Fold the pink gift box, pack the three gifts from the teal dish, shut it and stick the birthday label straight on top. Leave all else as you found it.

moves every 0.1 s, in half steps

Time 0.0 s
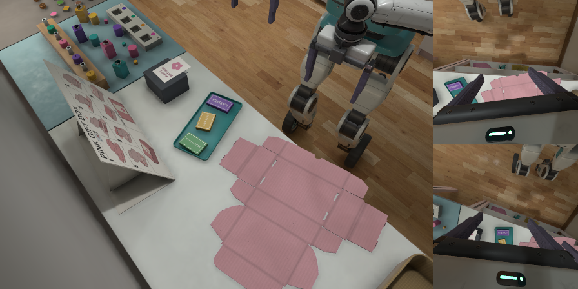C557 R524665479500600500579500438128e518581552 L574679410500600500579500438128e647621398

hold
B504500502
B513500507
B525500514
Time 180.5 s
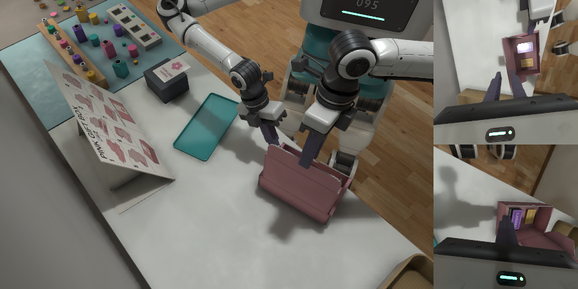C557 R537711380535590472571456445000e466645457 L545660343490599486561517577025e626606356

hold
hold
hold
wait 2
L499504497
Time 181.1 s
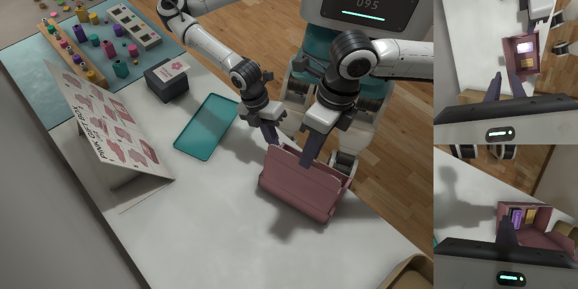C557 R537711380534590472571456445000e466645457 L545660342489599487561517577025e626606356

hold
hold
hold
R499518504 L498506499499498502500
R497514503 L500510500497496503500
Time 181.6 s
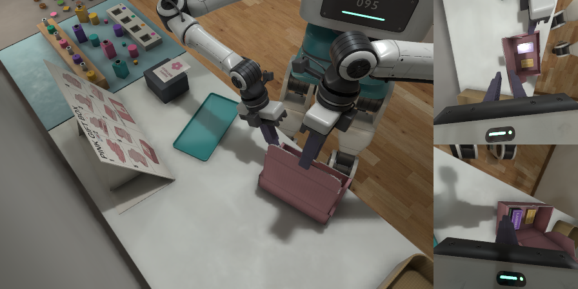C557 R537711380534590473571456445000e466645457 L545661343489598486561518578025e627606356

R497506503503500503500 L502514501497494503500
R495500502501498503500 L501518503497496503497
R493502502501496503500 L502520501
R492504499502496501500 L502522501500498500496
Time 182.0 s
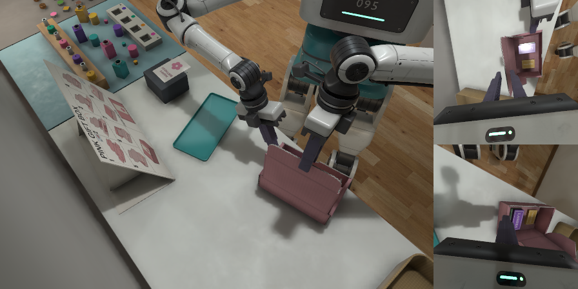C557 R536711381534591474573458446000e466645456 L546665343488598484558520579025e629607355

R496510499 L500522500
R498514499 L500522500
R498516499 L500520500
R497518501 L499516497
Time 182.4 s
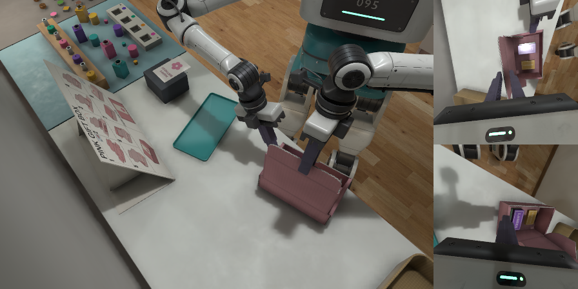C557 R536711380535590475573457447000e466645457 L546670343488598484558520579021e629609354

R497520501501500503500
hold
L498502499500500500479
hold
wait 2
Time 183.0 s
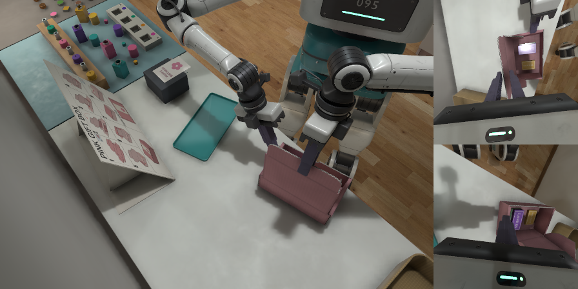C557 R536711380535590474573456447000e466645457 L546670343488598484558520579020e629610354

hold
hold
hold
hold
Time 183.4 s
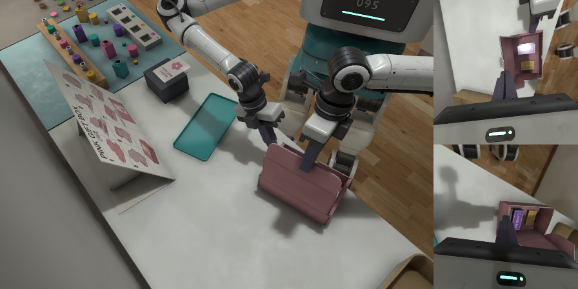C557 R536711380535590474573456447000e466645457 L546670343488598485558519579002e628610354

L498502495488500509500
L498506495477500517500
L498510493465500526500
L498512493457500529500
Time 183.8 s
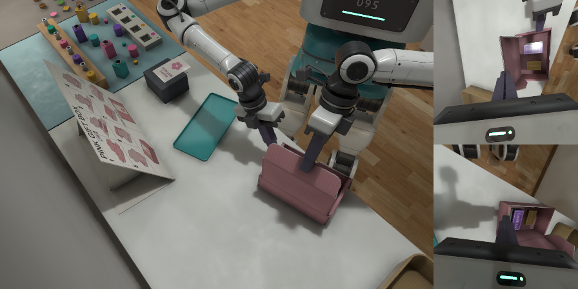C557 R536711380535590474573456447000e466645457 L545671343477592470554538575002e635609352

L499516496457500531500
L501516496459500530500
L504512501471500521500
L505508504
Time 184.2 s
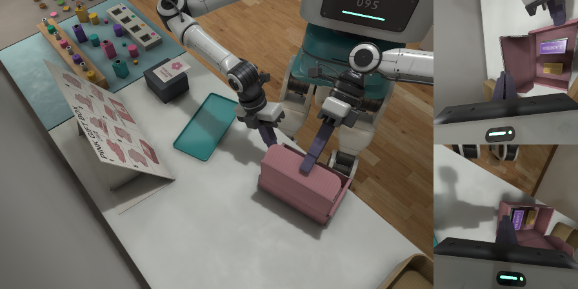C557 R536711380535590474573456447000e466645457 L546673343459573445543569559002e641610351

L507500505512500490500
L510494508530500475500
L508494507533498474500
L507498505524498481516
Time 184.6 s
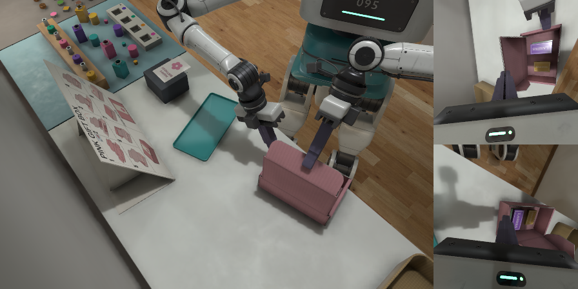C557 R536711380535590474573456447000e466645457 L547671346469586459551551570002e640608352

L504500501512500490500
hold
hold
hold
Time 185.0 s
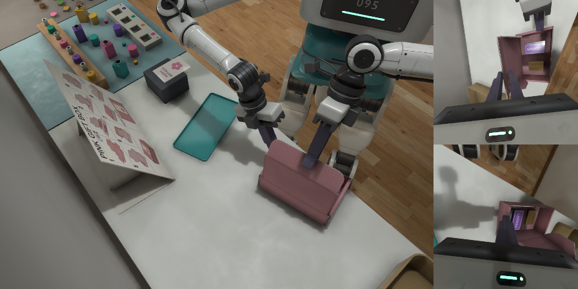C557 R536711380535590474573456447000e466645457 L548671346473590464553544572018e639608352

hold
hold
hold
L503486503501500498500
L504472506504500495509
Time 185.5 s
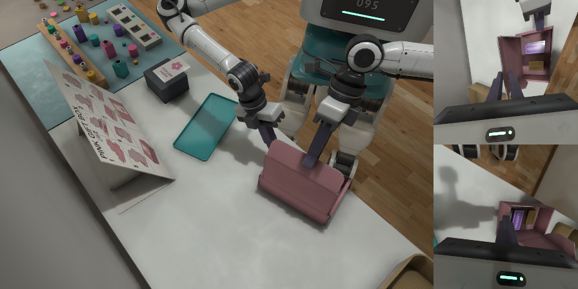C557 R536711380535590474573456447000e466645457 L548670346474590464553544572018e639607352

L503464503509500493500
L497466497514500490538
L482474479521500484500
L471484462527500478540
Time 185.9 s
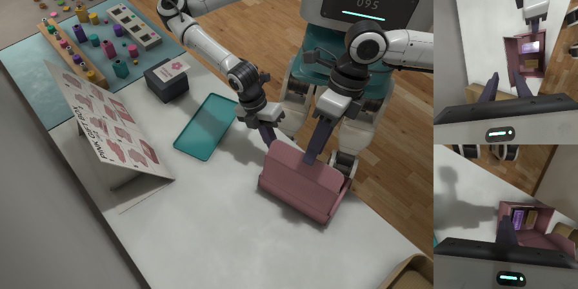C557 R536711380535590474573456447000e466645457 L547662345481595474556532576052e634604354

L471490464526500480522
L477494470520500486500
L488498481
L496500492501498498500
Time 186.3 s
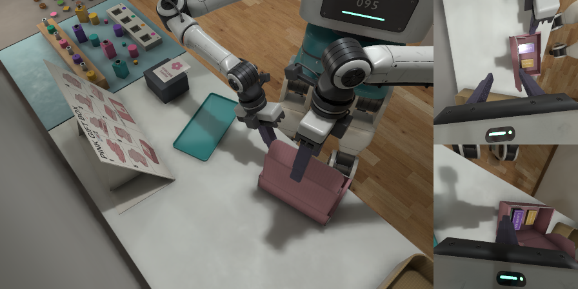C557 R536711380535590474573456447000e466645457 L543660339492599490559513580074e621606358

L499500496
hold
hold
L498510495
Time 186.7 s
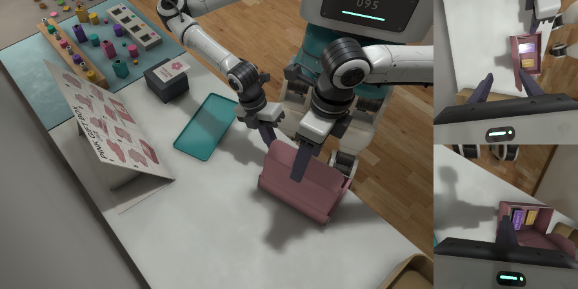C557 R536711380535590474573456447000e466645457 L543660339492599489558513580074e621606358

L498518495
L502524501
L505524508502502501500
L510524514505500498500
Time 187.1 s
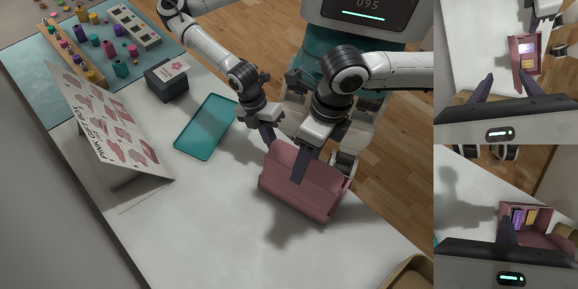C557 R536711380535590474573456447000e466645457 L544665340492599490559513580074e622607357

L515530518506500496500
L518532521506500496500
L517530523506500496500
L516530521504500495500
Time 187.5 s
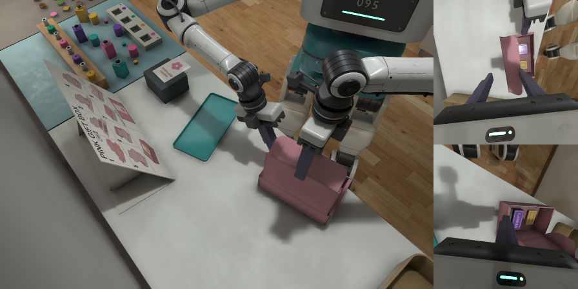C557 R536711380535590474573456447000e466645457 L548670346496600495559507580074e624610355

L515532518506500496500
L510538512508500495500
L504544506508500495500
L501546503506500496500
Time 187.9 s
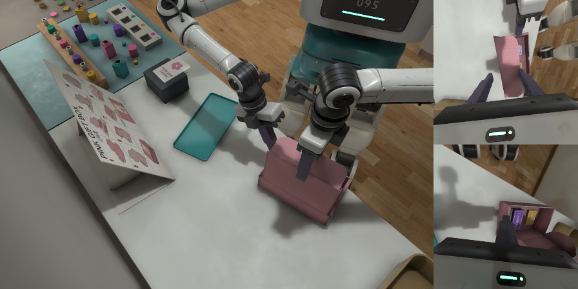C557 R536711380535590474573456447000e466645457 L550677349500600501559500581074e624613354

L501544503
L503538503
L504530506
L503518503
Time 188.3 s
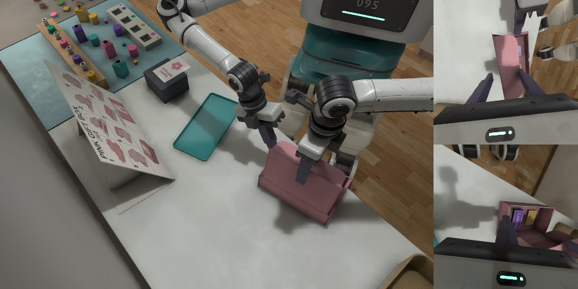C557 R536711380535590474573456447000e466645457 L551684350500600501559499581074e625617354

hold
L499506497
hold
hold
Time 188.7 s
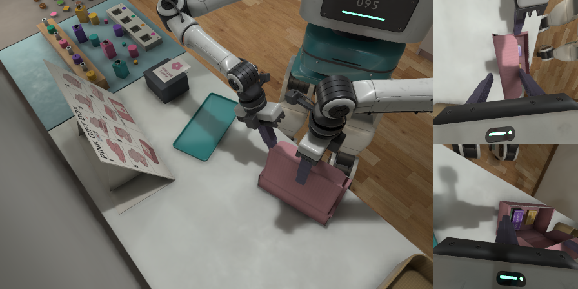C557 R536711380535590474573456447000e466645457 L551684350500600501559499581074e626617353

L503510503497500501494
L509516510494500504487e519494494
Re499500496 L512518515494500506500
L515520518492500505484
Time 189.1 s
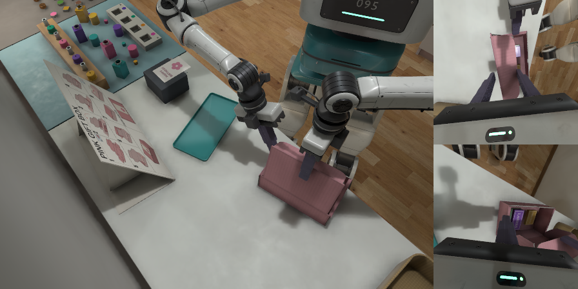C557 R536711380535590474573456447000e466645457 L553686353497600497559504581056e629617352

L517526519489500507500
L518530521488500509500
L518534521486500510500
L518538521485500512500
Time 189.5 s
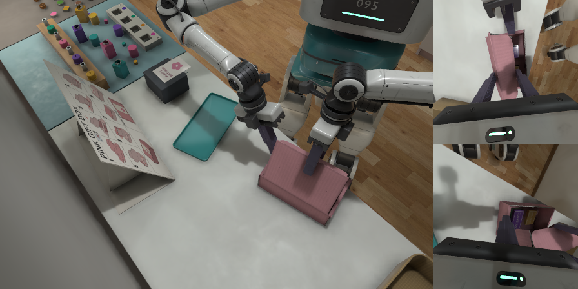C557 R536711380535590474573456447000e466645457 L557692358490599486558517579057e635617351

L516542521485500512500
L515544518486500510500
L510546512488500509500
L507546509491500507494
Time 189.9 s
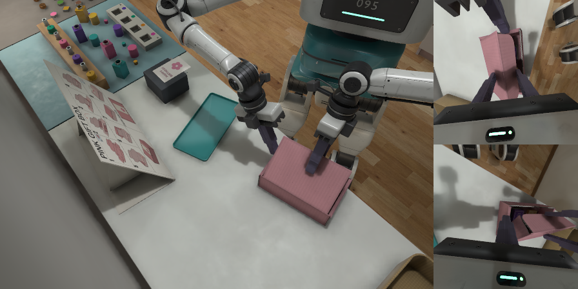C557 R536711380535590474573456447000e466645456 L560700362482595475556531577057e639619350

L506540506494500504500
L504532506497500503492
L504522506
L504516506
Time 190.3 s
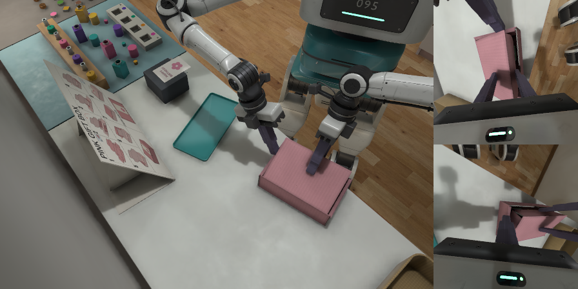C557 R536711380535590474573456447000e466645457 L561705364479594472555535576051e639622349

L506512506
L506508506
L504506506501502498497
hold
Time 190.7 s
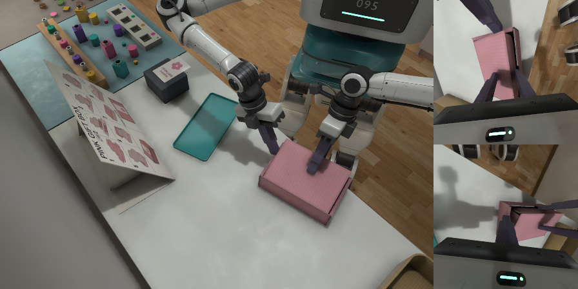C557 R536711380535590474573456447000e466645456 L561706364479594472556535575050e640623349

L501504503503500497500
L502504501
hold
hold
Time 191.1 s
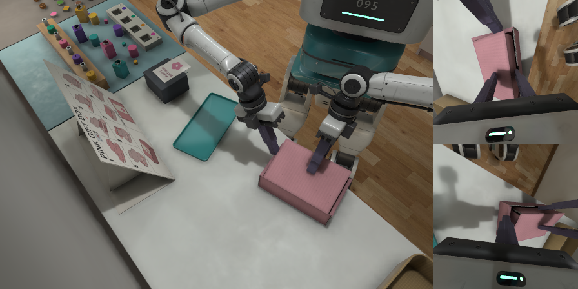C557 R536711380535590474573456447000e466645456 L561706364479594473556534576050e640623349

L503508503506500494507
L505512504515498488500
L505514504519498483500
L505516504521500482500
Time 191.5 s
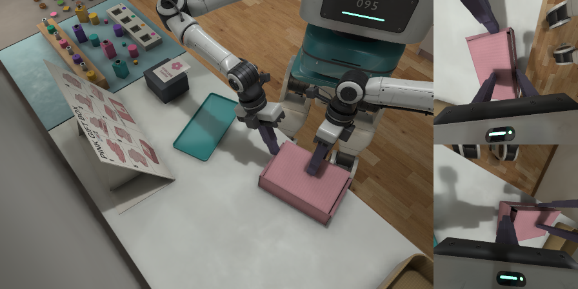C557 R536711380535590474573456447000e466645456 L562708366487598482557522579057e639624349

L503516503523500483500
L502518505521500484500
L503516503518500485500
L501510503517500489500
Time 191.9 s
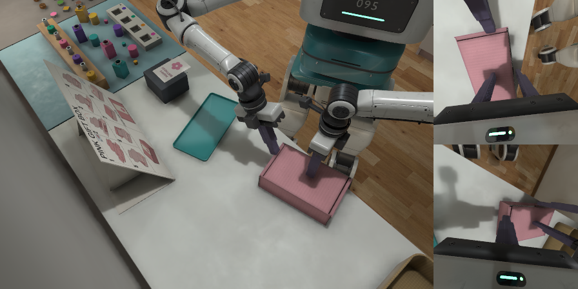C557 R536711380535590474573456447000e466645456 L563711366498600498559503581057e636627350

L500506500511500493500
hold
L500504500
hold
R497518503 L500502500
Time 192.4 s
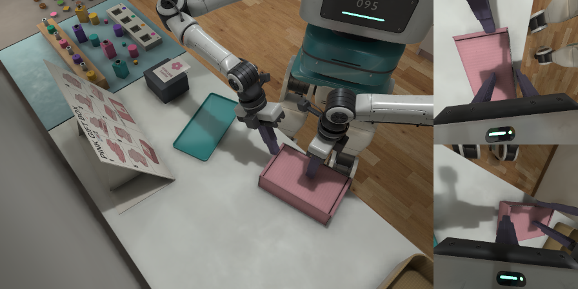C557 R536711380535590474573456447000e466645456 L563711366500600500559500581057e635628350

R497508503 L500492500
R497494503 L500480500
R499466502 L499460497
R500440500 L498448499
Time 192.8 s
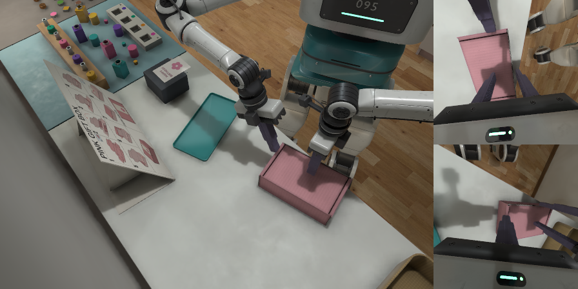C557 R536706380534591475573458447000e466643456 L563705366500600501559499581057e635625350

R500440500 L500452500
R500454500 L500466500
R500476500 L501484498
hold
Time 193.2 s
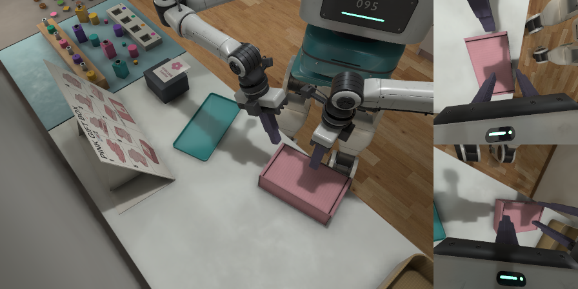C557 R536698380534591475573458447000e465640456 L563698366500600501559499581057e636621350

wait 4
L499500502
hold
hold
hold
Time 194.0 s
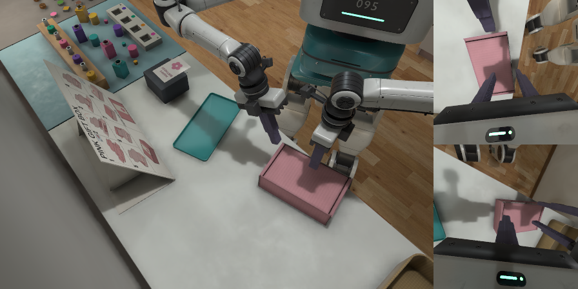C557 R536698380534591475573458447000e465640456 L563698366500600501559499581057e636621350

B500500496
B500500486
B500500472
R497500501 L499500502 B500500458
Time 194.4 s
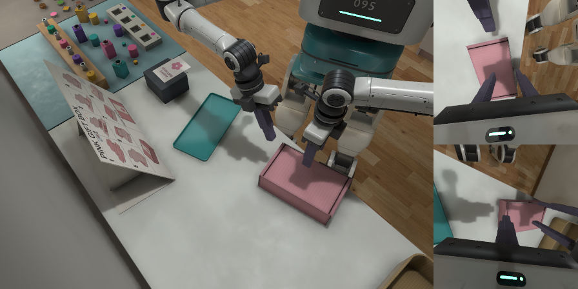C557 R531698384532591473570458442000e465640461 L557698369500600501564499577057e631621349

B500500447
B500500438
R499500502 L497500501 B500500432
B500500429
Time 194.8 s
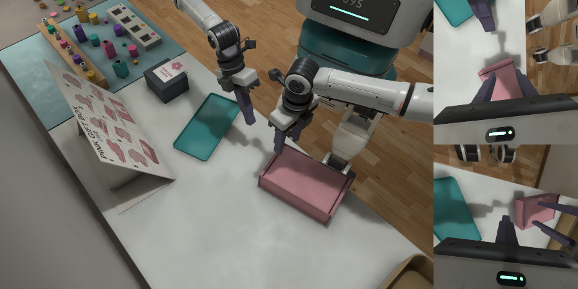C557 R517698400526591467557458430000e468640487 L540698379500600501577499563057e609621345

B500500430
B500500434
B500500442
B500500452
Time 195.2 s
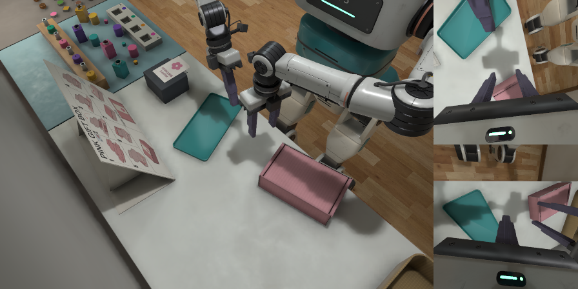C557 R507698417520591462542458420000e476640514 L525698393501600501588499547057e585621346

R501500498 B500500464
L501502498 B500500478
B500500491
R501500498 L503500497
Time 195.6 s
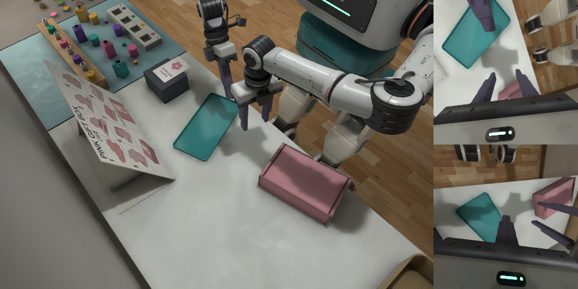C557 R505698423517591461538458418000e480640523 L521699397500600501591499542057e577622347

hold
hold
hold
R493500514496506499510 L509500486500496500495
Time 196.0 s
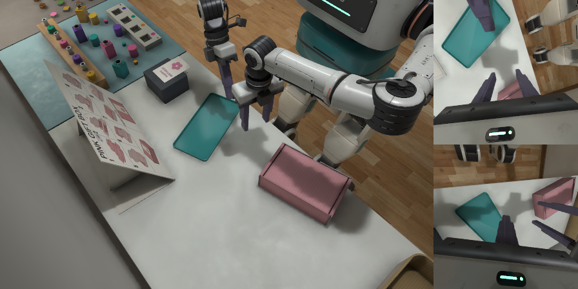C557 R504698423517590461537457418000e480640522 L522699397500600501591499542057e577621347

R482502532491514495523 L522498468500492500479
R468502554484524490500 L538498443501486503500
R456502575479534486540 L551498425501480503463
R451504589476538483521 L559496413502478501500
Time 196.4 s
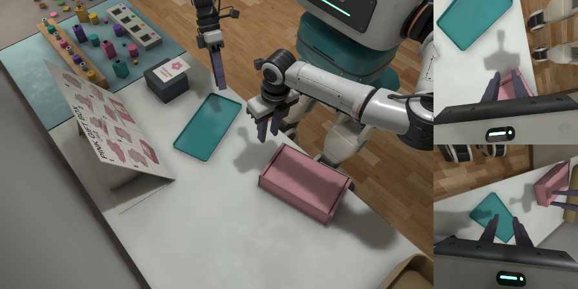C557 R496698436515583447515445418042e489637543 L531698383498600502585501553022e589621338

R448504592475538480518 L562496405502476501476
R445504593475538476500 L563496404502476501500
R443502594475538476506 L564496406502476501494
R443502594475536476500e572462547 L563496408502476501500e606498479
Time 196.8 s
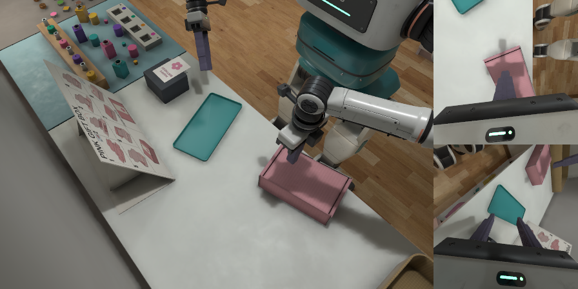C557 R483699457510569428481430431064e509625565 L546697362496600503573500568000e613622330

R443502592473532473500 L561496409502476501500e600500487
R447500587472530473500 L557498412502478501500e591504495
R451498582473526473500 L554498415500478500500
R462498563480520480500 L543498435500482500500
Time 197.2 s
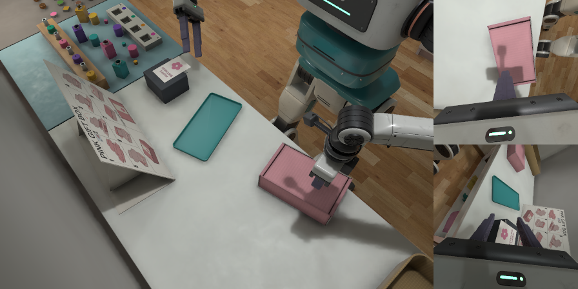C557 R472699476505551414453425452064e519623570 L559696343494600504560500580000e635623329

R475498540488512487500 L528498459500490500500
R487500519494506494500 L514500479500496500500
R496500505
hold
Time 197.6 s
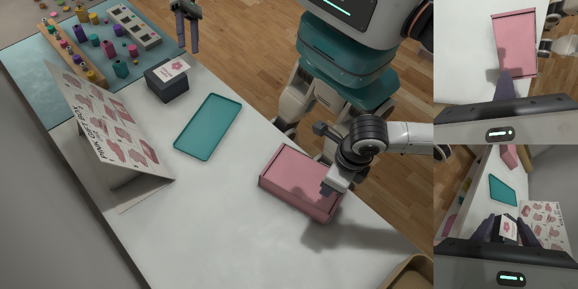C557 R469699480504547412448426458064e519623570 L562696340494600504558500581000e640624329

hold
L500500500
hold
hold
L499498497
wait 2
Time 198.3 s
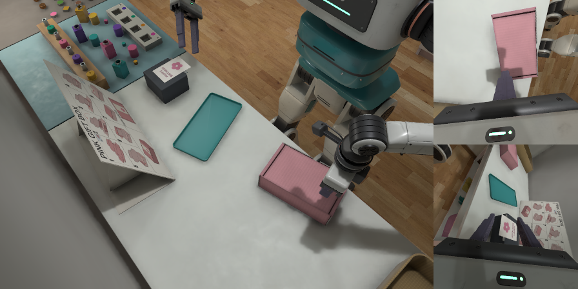C557 R469699480504547412448426458064e519623570 L561696339494600504558500581000e640624329

hold
R493512495500500500497
R484524492
R477532487e472526488
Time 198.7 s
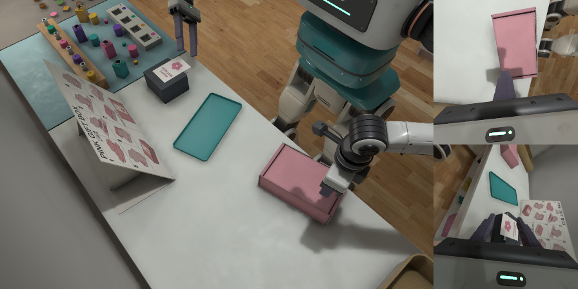C557 R467703479504547412448426458061e517625569 L561696339494600504558500581000e640624329

R472532483e473534486 Le501506498
R473518482500500500497e475524482
R475504482
R481498487500502500497 L502502501
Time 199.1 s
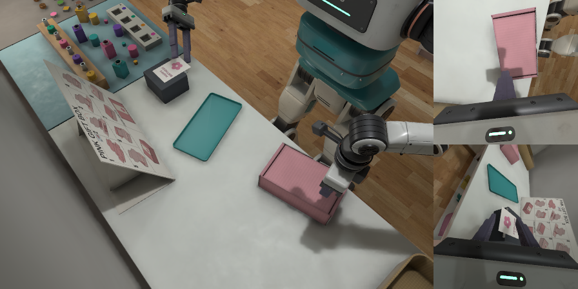C557 R461706475504547412448426458055e511630566 L561696339494600504558500581000e640624329

R488490491
R495492496500500500497
hold
R500500500502500501497
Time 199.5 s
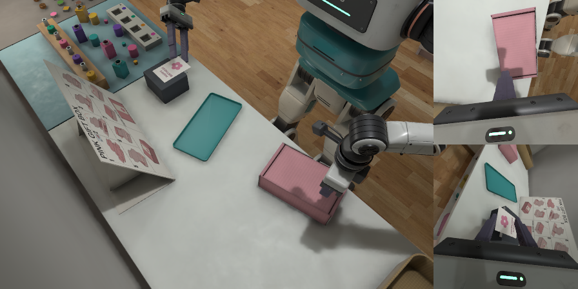C557 R461705474504547412448426458049e510630565 L561696339494600504558500581000e640624329

R500500500
R498500499500500500497
hold
R498500499500500500497
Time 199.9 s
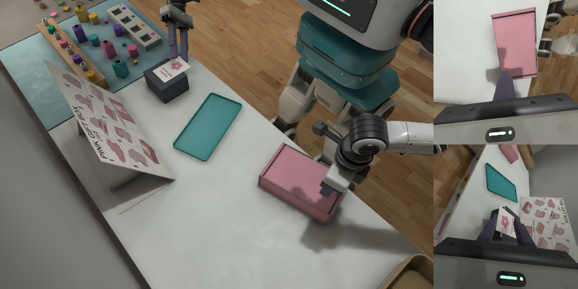C557 R461705474505548412448426457044e510630565 L562696339494600504558500581000e640624329

hold
R496498499499502502497
hold
R495498496499500502497
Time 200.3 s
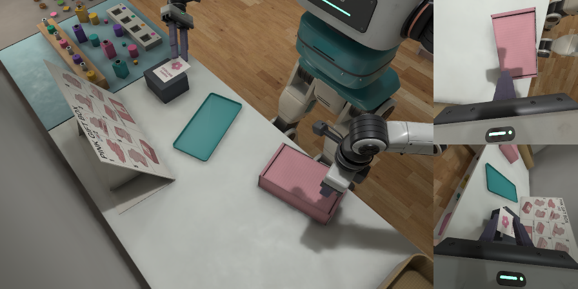C557 R461705474504548412448426457039e511630566 L562696339494600504558500581000e640624329

hold
R495500496498502499497
hold
R493500495499500502497
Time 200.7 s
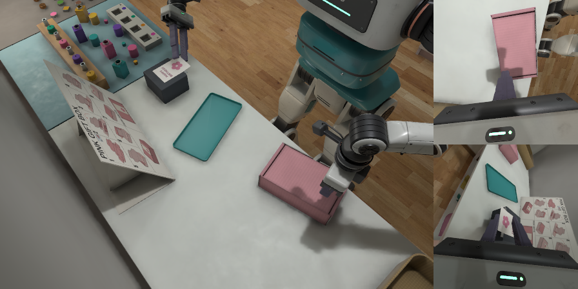C557 R461705474505548412447426457034e511630566 L562696339494600504558500581000e640624329

hold
R493498495499502502497
hold
R493498495499502502497
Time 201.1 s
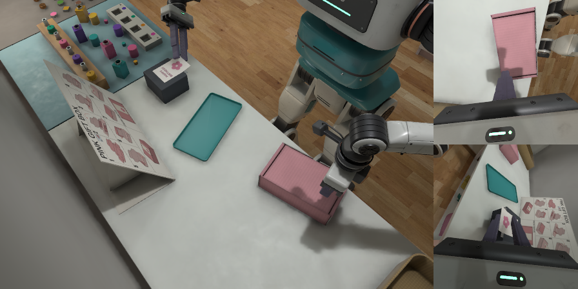C557 R461705475505548412448426457030e511630566 L562696339494600504558500581000e640624329

hold
R491500495499502502497
hold
R500500500499500502497
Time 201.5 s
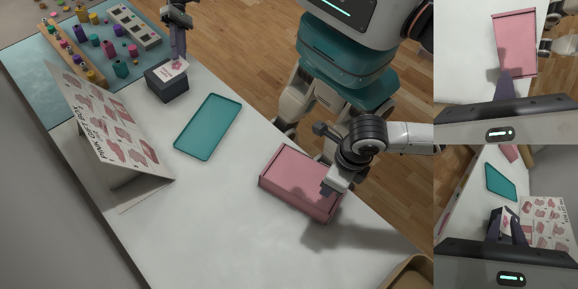C557 R460705474504548412448426457024e510630565 L562696339494600504558500581000e640624329

hold
R500500500500500500497
hold
R500498500500500500497
